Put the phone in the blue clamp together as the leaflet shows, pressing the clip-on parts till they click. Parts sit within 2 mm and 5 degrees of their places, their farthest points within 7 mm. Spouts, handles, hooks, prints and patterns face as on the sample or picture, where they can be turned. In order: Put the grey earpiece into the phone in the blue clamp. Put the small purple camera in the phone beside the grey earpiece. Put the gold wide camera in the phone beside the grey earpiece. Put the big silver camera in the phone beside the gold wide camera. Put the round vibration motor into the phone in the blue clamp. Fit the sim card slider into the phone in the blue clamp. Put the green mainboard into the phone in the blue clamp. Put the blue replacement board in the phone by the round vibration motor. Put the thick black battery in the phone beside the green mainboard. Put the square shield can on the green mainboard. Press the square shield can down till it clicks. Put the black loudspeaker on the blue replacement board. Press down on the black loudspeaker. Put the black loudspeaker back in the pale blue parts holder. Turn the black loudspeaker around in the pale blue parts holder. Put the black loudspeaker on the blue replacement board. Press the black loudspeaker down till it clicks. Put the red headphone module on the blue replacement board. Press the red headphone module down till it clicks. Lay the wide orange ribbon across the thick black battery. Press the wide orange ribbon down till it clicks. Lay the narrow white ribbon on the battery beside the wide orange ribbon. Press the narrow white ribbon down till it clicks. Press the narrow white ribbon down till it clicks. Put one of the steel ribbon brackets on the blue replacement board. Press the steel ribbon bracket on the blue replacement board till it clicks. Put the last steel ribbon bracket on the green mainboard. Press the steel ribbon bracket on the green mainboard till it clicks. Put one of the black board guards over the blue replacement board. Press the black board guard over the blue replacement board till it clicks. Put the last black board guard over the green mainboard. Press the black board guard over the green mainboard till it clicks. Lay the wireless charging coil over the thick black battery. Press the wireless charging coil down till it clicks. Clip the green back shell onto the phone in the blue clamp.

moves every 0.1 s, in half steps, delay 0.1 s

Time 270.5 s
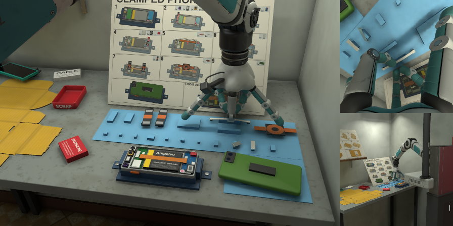C535 R533615411501600496519504598015t500485632i613463629m509512632r491512633l387464629e480502341

R499512497
hold
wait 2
Rt500503500m498497500r502497500
Rt500505500m497496500r503496500
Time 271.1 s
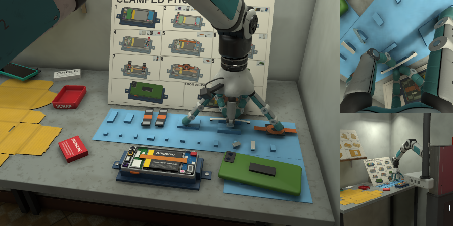C535 R533617411502600496519504598015t500485632i611464631m509512632r491512633l387464629e481504341

Rt500505500r503496500
Rt500505500m497496500r503496500
Rt500505500m497496500r503496500
Rt500505500m497496500r504495500
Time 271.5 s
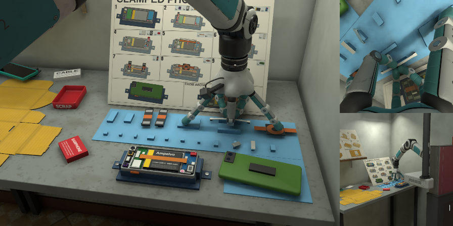C535 R533617411502600496519504598005t500491633i611464631m507508633r493508634l387464629e481504341

Rt500501498m499499498r502499498
Rt500502497i499500501m498498497r502498496l504501503
Ri498501502l506501505
Ri497501503l505501505
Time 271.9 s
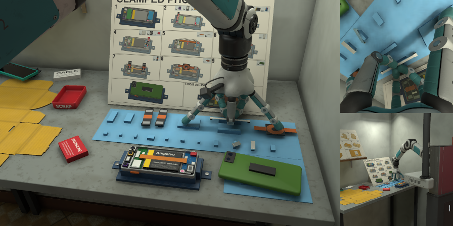C535 R533617411502600496519504598004t500491633i611464631m507508633r493508634l389464631e481504341

Ri497501503l504501504
Rl506502505
Rl502501502
R498496499i499500501
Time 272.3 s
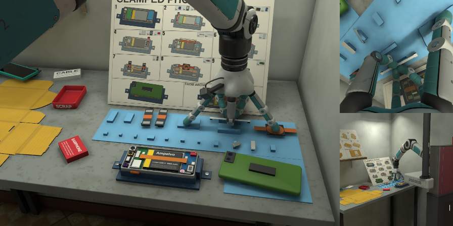C535 R533617411502600496519504598004t500491633i608465634m507508633r493508634l394465635e481504341

R498492499
R501488498l499500499
R501484498
R499486497
